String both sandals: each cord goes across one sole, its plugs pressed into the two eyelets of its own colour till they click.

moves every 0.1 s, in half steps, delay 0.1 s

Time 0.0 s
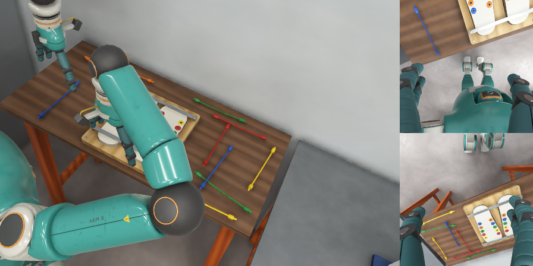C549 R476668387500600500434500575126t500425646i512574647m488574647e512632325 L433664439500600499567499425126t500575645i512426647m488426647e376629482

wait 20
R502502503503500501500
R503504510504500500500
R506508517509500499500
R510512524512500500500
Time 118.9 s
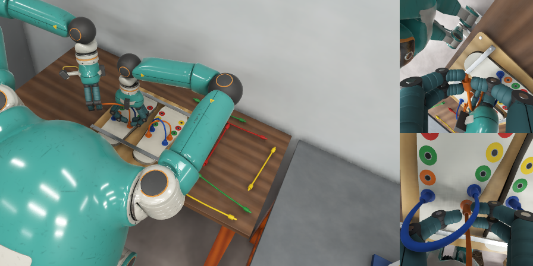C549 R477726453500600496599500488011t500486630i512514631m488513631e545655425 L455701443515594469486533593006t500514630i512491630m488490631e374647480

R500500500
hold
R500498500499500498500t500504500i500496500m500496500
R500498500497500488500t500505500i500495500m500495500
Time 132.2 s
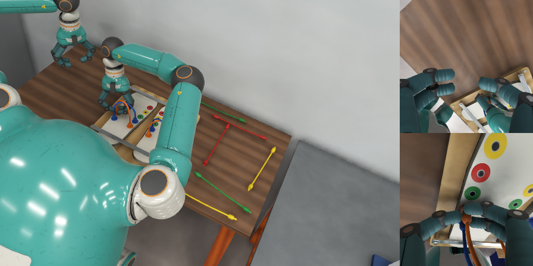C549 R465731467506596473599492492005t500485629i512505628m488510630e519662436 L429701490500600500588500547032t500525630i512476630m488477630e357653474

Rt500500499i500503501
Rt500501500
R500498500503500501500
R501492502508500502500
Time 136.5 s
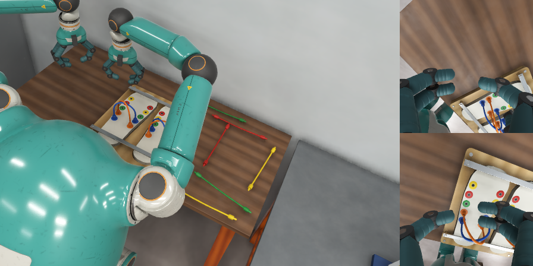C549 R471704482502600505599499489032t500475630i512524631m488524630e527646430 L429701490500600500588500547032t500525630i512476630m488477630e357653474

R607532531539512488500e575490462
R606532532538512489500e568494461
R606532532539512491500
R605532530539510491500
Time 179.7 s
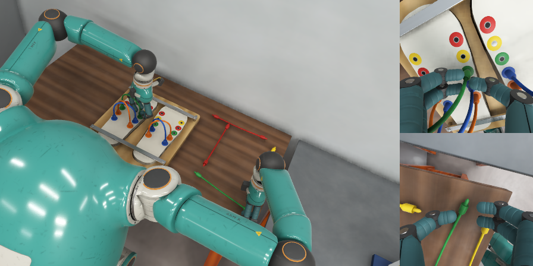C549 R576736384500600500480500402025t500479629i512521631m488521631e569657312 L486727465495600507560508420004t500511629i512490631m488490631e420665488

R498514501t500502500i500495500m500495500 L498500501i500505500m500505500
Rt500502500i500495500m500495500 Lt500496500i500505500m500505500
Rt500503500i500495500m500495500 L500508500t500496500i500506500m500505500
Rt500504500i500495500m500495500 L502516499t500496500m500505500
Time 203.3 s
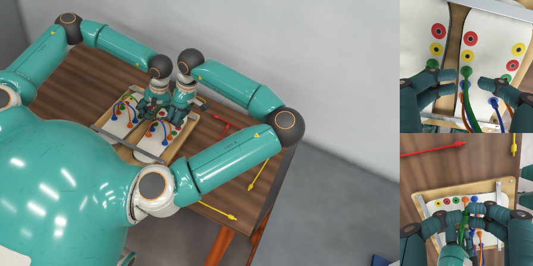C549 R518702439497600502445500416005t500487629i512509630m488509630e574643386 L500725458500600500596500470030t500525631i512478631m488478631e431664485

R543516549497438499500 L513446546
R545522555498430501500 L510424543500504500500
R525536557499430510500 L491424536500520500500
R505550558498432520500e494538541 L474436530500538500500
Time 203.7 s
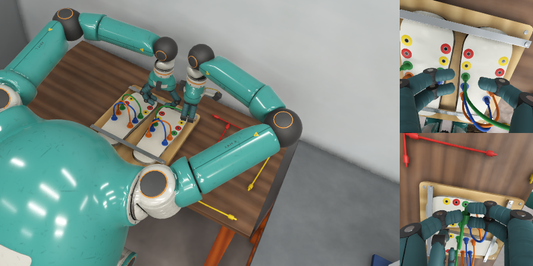C549 R526705449497600500484500401005t500487629i512509630m488509630e574648390 L503714467500600500595500470031t500525630i512476631m488476631e430659484

R486560555499438529500 L464466526501546502500
R477562551502446534500 L464490522501544502500
R477554539502458531500 L471502518500534500500e468502510
R483538529502470522500 L479500512500524500500e480498505
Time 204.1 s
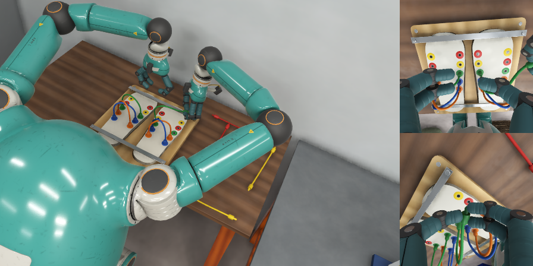C549 R524717461479598494530501405005t500487629i512509630m488509630e573659399 L496705472500600500582500442031t500525630i512476631m488476631e423657486

R490520515503484512500 L489500504500514500500e489496502
Le494500501
hold
hold
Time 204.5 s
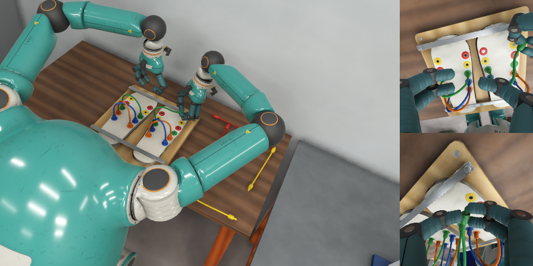C549 R522722465470595492543506410005t500487629i512509630m488509630e572664402 L493705474500600500574500433031t500525630i512476631m488476631e420656486

R498500501502498499500t500504498i500497499m500496498 Lt500504500i500496500m500496500
R498498501502496499500t500501499i500499499m500498499 Lt500505500i500495500m500495500
R500498500t500499500i500501500m500501500
Rt500498500i500502500m500502500
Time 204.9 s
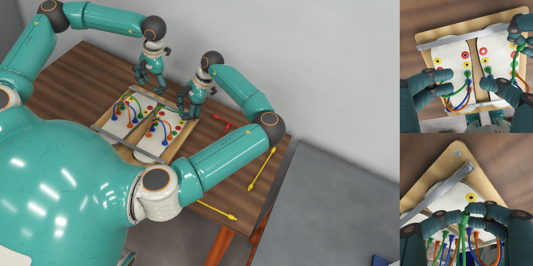C549 R521722465470595492544507411006t500486629i512509631m488509630e572664402 L493705474500600500574500433037t500528630i512473631m488474631e420656486

Rt500497500i500504500m500503500
R503498501t500496500i500505500m500504500 Lm500499500
R522486505t500489501i500513500m500513500
R546472510t500491501m500512500
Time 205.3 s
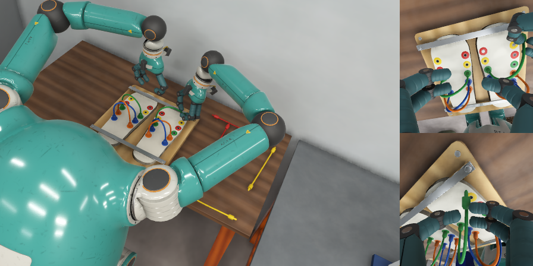C549 R522722465470595492544507411012t500483630i512512630m488512630e572664402 L493705474500600500574500433041t500530630i512471631m488471631e420656486

R573470505501496497500t500494500
R595476494504488495500 L503500498499502498500
R607492480508478493500t500500499 L514500485495516491500
R610506469511470491500 L530500468490530483500
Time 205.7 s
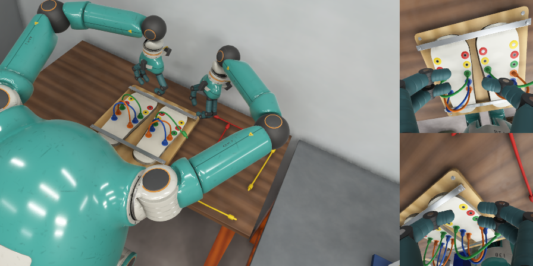C549 R537716465472596493548507413032t500474630i512523630m488523631e575662398 L493705474501600500574500433042t500530630i512471631m488471631e420656486

R609512464510466489500e524496446 L545500454488544472500
R608514463510466489500 L555500444488554465500
R607514464509466488500 L559500439490558460500
R608514463509466488500 L562498440494558455500
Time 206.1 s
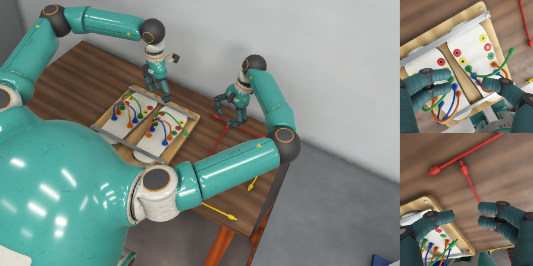C549 R561718458481598495568510427032t500475629i512524630m488524631e580662387 L503705464518598489547482414042t500530630i512471631m488471631e421662488

R609512464507464489500 L561498438496556451500
R609512464507464489500 L559500439501554451500
R605512465506466487500 L551510446504546456500
R603516466504468488500 L543520455505536462500
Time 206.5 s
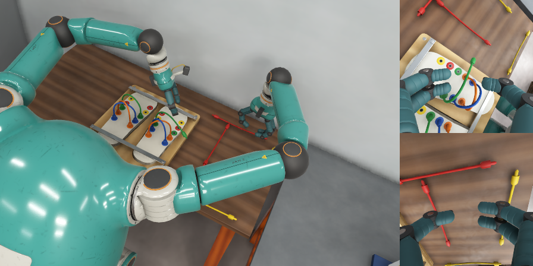C549 R586721451491600498585506448032t500475629i512524630m488524631e583664378 L517704451543586474499472404042t500530630i512471631m488471631e423672488

R586528472504472491500e505504481 L527532475502522476500e500538500
R562538479502478492500 L508538490
R533542489 L500526500
R510540497
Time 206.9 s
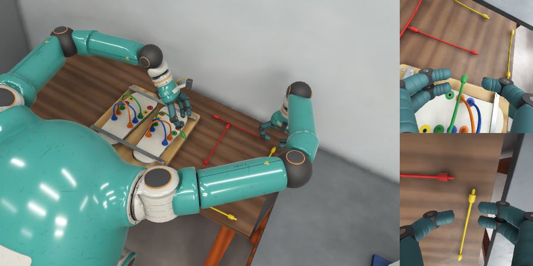C549 R605727445499600500594501467032t500475629i512524630m488524631e584666373 L524710444553578467477476406042t500530630i512471631m488471631e424681488

R500524500 L500502500500500500500
hold
hold
hold
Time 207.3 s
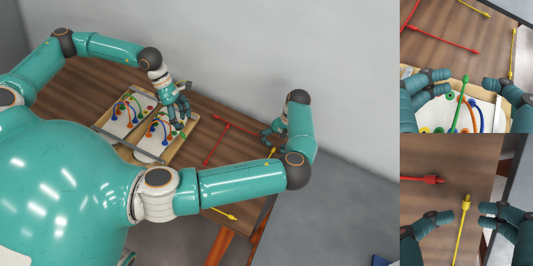C549 R606732444500600500595500467032t500475629i512524630m488524631e585668373 L524712444554578467477476406042t500530630i512471631m488471631e423681488

hold
L501514495506504506500t500495500i500504500m500504500
L503528489511508514500t500494500i500505500m500505500
L505538485511510519500i500505500m500505500
L503542486512510521500i500505500m500505500
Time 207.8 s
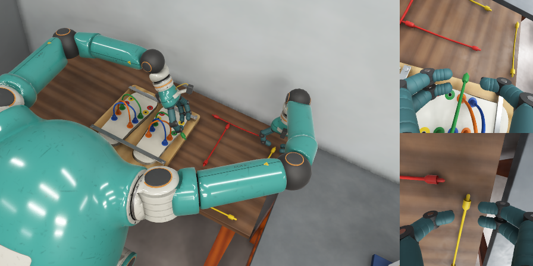C549 R606732444500600500595500467032t500475629i512524630m488524631e585668373 L524715443549582469475479405035t500526630i512474631m488474631e427681487

L503538489511508514500t500498500i500505500m500505500
L500532493507504508500t500498500i500505500m500505500
L500526496503502505500t500497500i500505500m500505500
L499520498t500497500i500505500m500505500
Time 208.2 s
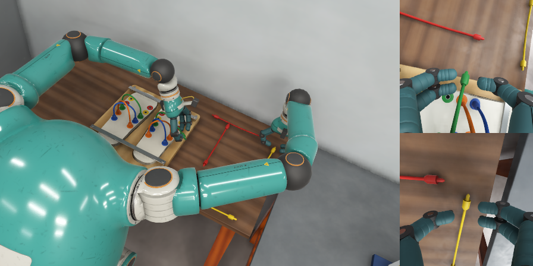C549 R606732444500600500595500467032t500475629i512524630m488524631e585668373 L524723440538589472472483406026t500523630i512480631m488479631e433681485

L499510498501500502500t500496500i500505500m500505500
Lt500496500i500505500m500505500
Lt500496500i500505500m500505500
Lt500496500i500505500m500505500
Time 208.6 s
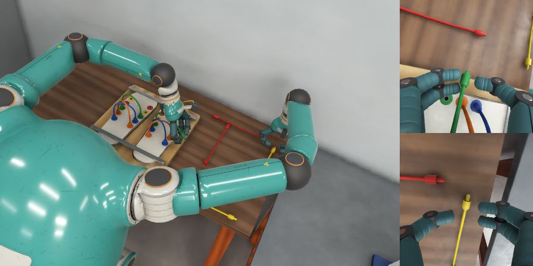C549 R606732444500600500595500467032t500475629i512524630m488524631e585668373 L524726440536589473472483406016t500519630i512486631m488485631e434681485

Lt500496500i500505500m500505500
Lt500496500i500505500m500505500
Lt500495500i500505500m500505500
Lt500500499i500501499m500501499
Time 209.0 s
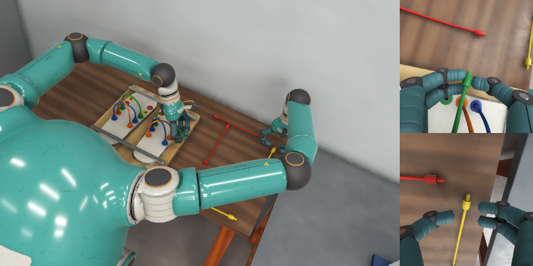C549 R606732444500600500595500467032t500475629i512524630m488524631e585668373 L524726440536589473472483406006t500515630i512491631m488491631e434681485

Lt500498497i500503497m500501498
Lt500495496i500505496m500503497
Lt500495497i500504497
L501498502499498503500i500505498m500503500
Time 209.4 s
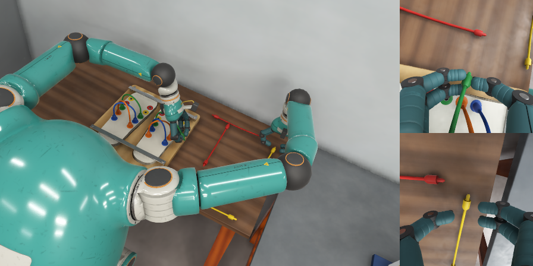C549 R606732444500600500595500467032t500475629i512524630m488524631e585668373 L524726440536589473472483406005t500514629i512491631m488493630e434681485

L502490515500484516500t500495498i500506497m500502500
L501480529501466532500
L500472539505452544500t500495498
L501470544508446549500
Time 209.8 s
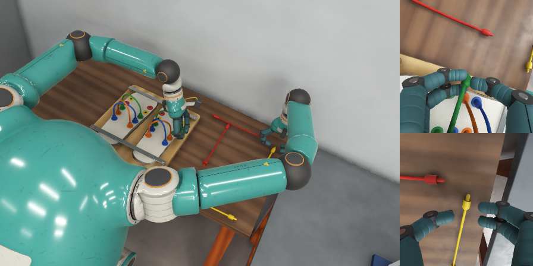C549 R606732444500600500595500467032t500475629i512524630m488524631e585668373 L524724443528593477486480403002t500513629i512493630m488494630e438677483

L500472542512442547500t500494497i500505497m500503499
L493480535516442546500t500495497
L479504512520444541500
L469530488522448536500
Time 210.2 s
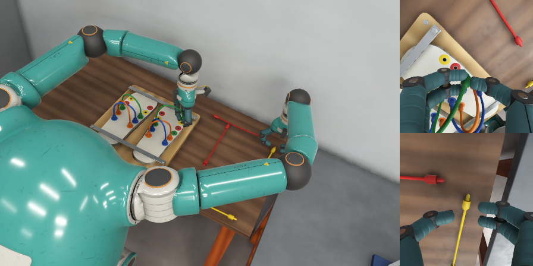C549 R606732444500600500595500467032t500475629i512524630m488524631e585668373 L522718452499600490534491406002t500513629i512493630m488494630e450666474

L473542479517464525500
L483538480510480513500
L491524489504492507500
hold
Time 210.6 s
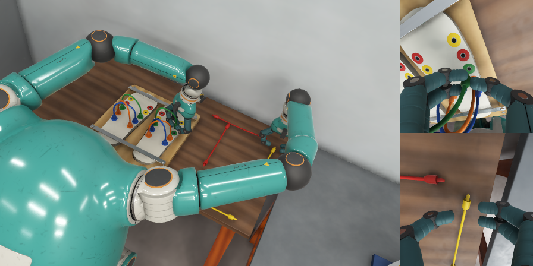C549 R606732444500600500595500467032t500475629i512524630m488524631e585668373 L517726449481598499558511420001t500513629i512494630m488494630e455666470

hold
hold
hold
hold
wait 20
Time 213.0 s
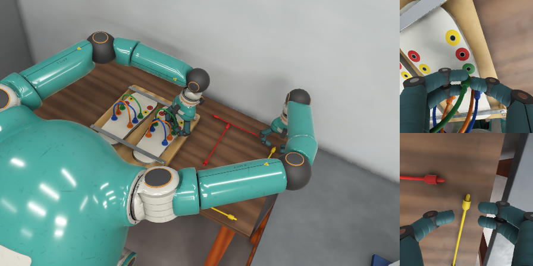C549 R606732444500600500595500467032t500475629i512524630m488524631e585668373 L516727449480598500559512420001t500513629i512494630m488494630e456667470

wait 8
L503508501504500491500
L504516502508502486500
L500518500505502490500
L496514498
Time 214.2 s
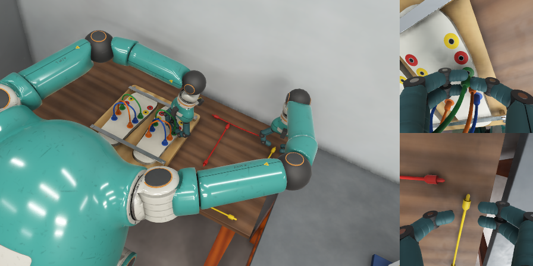C549 R606732444500600500595500467032t500475629i512524630m488524631e585668373 L517729449486599503559511420001t500513629i512494630m488494630e454667471

L496512498
L499510498
L502512499t500494497m500504498
L502514499i500504498
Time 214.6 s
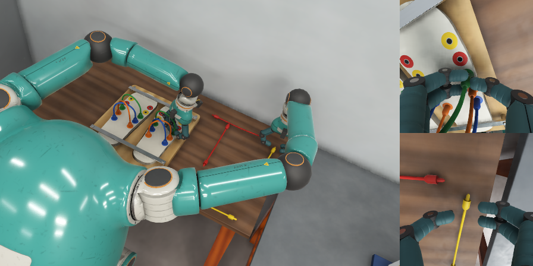C549 R606732444500600500595500467032t500475629i512524630m488524631e585668373 L517731449487599504559510420001t500512629i512494629m488494629e454668472

Lt500493497i500505499m500505498
hold
hold
Lt500494497i500504499m500503499
Lt500498499i500499500m500499500
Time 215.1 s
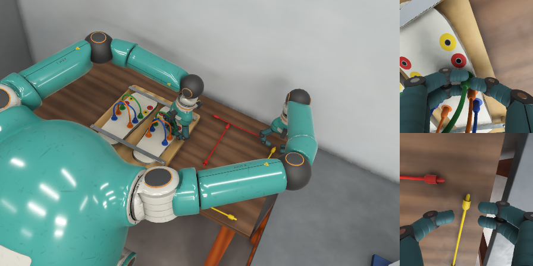C549 R606732444500600500595500467032t500475629i512524630m488524631e585668373 L517732449487599504559510420000t500512629i512495629m488495629e454668472

Lt500501500i500494501m500494501
Lt500503501i500492502m500493502
Li500492502m500493502
Lt500503501i500493502m500494501
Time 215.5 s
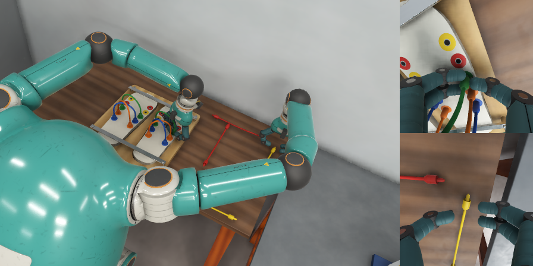C549 R606732444500600500595500467032t500475629i512524630m488524631e585668373 L517732449487599503559510420007t500513629i512489630m488489630e454669472

Lt500501500i500498500m500498500
hold
L500496500i500501500m500501500
L501490502500500496500i500501500
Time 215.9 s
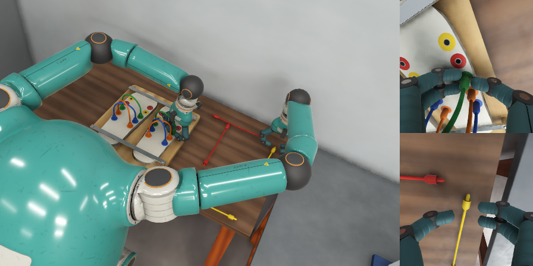C549 R606732444500600500595500467032t500475629i512524630m488524631e585668373 L517733449487599503559510420012t500515629i512486631m488486631e454669472

L501480502497500488500
L500470500495500480500
L498472501494500483500
L498486501497500490500
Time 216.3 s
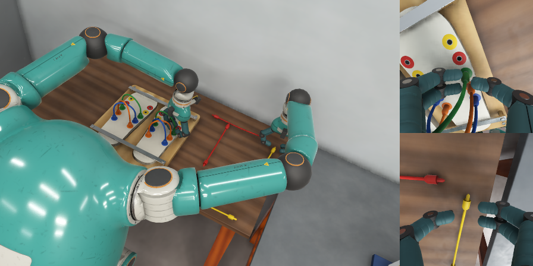C549 R606732444500600500595500467032t500475629i512524630m488524631e585668373 L517728449498600501560502420011t500515629i512486631m488486631e450667475

hold
hold
hold
R504516507500496500500t500506500i500495500m500495500 L500500500509500507500t500495500i500505500m500505500
R507530512500492500500 L499500498517500513500
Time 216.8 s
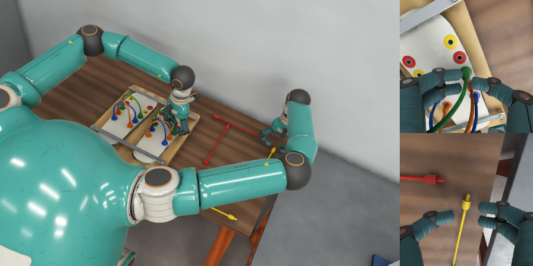C549 R606732444500600500595500467032t500475629i512524630m488524631e585668373 L517727449500600500560500420011t500515629i512486631m488486631e447667476

R505532509i500495500m500495500 L502500499513500511500i500505500m500505500
R502524503i500495500m500495500 Lt500496500i500505500m500505500
R498514501t500502500i500495500m500495500 Li500505500m500505500
Rt500502500i500495500m500495500 Lt500496500i500505500m500506500
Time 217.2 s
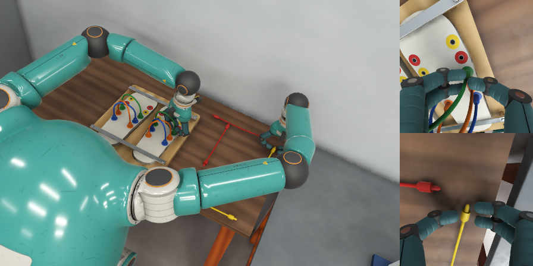C549 R607738446500600500596500471021t500480629i512518630m488518631e585670375 L517727449494599508559511420000t500510629i512492631m488492631e452665473

Rt500503500i500495500m500495500 L500508500t500496500i500505500m500506500
Rt500504500i500495500m500495500 L501516497t500496500i500505500e500502500
Rt500504500i500495500m500495500 L502522496t500496500e507504496
Rt500504500i500495500m500495500 L504528495
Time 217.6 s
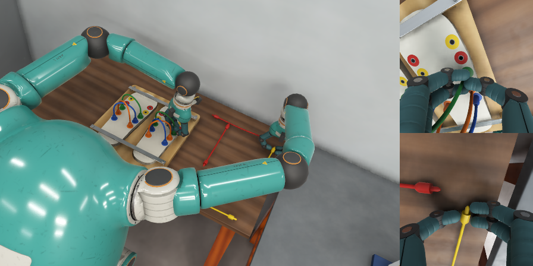C549 R607739446500600500596500471012t500484629i512512631m488512631e585671375 L517728449494599508559510420000t500505628i512497632m488498632e452665473

Rt500499500i500500499m500495500 L503534498t500497501
Rt500501499i500499499m500499499 L500536500
Rt500504497i500497498m500498498 L498536501
Rt500507496i500495498m500497497 Lt500499503m500503500
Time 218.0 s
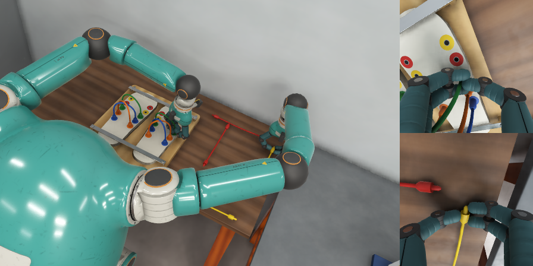C549 R607738446500600500596500471009t500484630i512510631m488509631e585671375 L518730448494599509559510420000t500503627i512497631m488497631e453665472

Rm500496497 Lt500500503
Rt500507497i500495498m500495497 Lt500504503i500501500m500501500
Ri500495498 Lt500502502i500503499m500503499
Lt500499501i500505498m500504498
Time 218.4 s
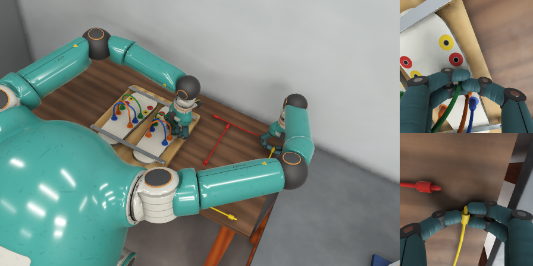C549 R607739446500600500596500471006t500486629i512509630m488509630e585671375 L518730448494599509559511420000t500503626i512497630m488497630e453666472

R504502502t500506497 Lt500498501m500505499
R505502504
hold
hold
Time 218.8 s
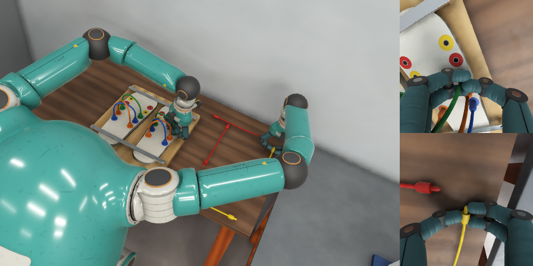C549 R607739446500600500596500471006t500486629i512509631m488509630e585671376 L518730448494599509559511420000t500503624i512498628m488498628e453666472

hold
R501474502 L498514501t500501503i500502500m500501500
R500444500 L498502501497500499500t500511505i500490502m500490502
R495414491 L496490505490500495500t500522506i500482502m500482502
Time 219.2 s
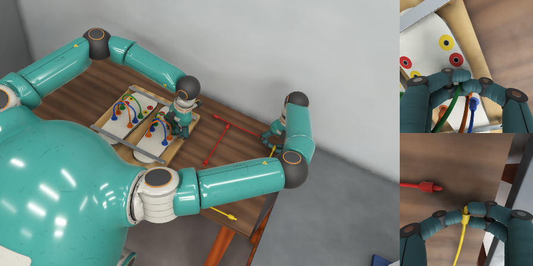C549 R607735446500600500596500471006t500486629i512509631m488509630e585670376 L518730448494599508559510420000t500503625i512498629m488498628e453666472

R488396484 L492482507484500489500t500523504i500478502m500478502
R477388486500504500500e495454480 L494482506488500491500t500518502i500481501m500480501
R469388491500510500500 L500488504
R456394505499520498500 L523488514
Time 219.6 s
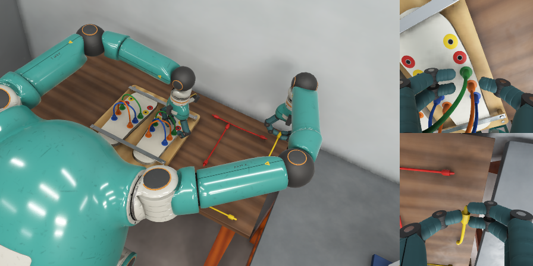C549 R603712443501600501595500469006t500486629i512509631m488509630e584662372 L517727449500600500560500420035t500528630i512475631m488475631e448666476

R441404519496530498500 L543478528i500497500
R432412531498538497500 L547448535
R428414536498540497500 L538418533500498500500t500499499
R424414537498542497500e472460547 L515404528502490499500
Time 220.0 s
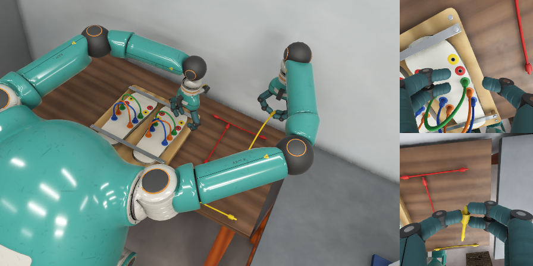C549 R590691448502600499585498447006t500486629i512509631m488509630e581655375 L525719455499600500560500420043t500531630i512471631m488471631e452664472

R422420538500544496500e464444549 L484408531503478501500
R415430537500546496500e458436542 L450442549504456502500
R407442535499550494500e456446543 L427482565504438502500
R398464536500554493500e461464544 L416504574505430504500
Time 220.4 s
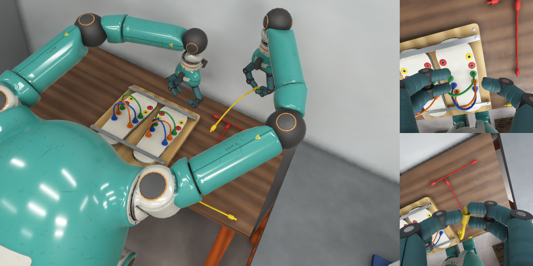C549 R569673456505600497558495419006t500486629i512509631m488509630e571641388 L517703466498600502582503442042t500530629i512471631m488471631e444654475

R391486536501556495500e463474543 L416506574507428503500
R387498533501558495500e460476545 L416504574507428503500
R386500531500558493500 L416504574507428503500
R386500531502558492500 L416504574509430504500
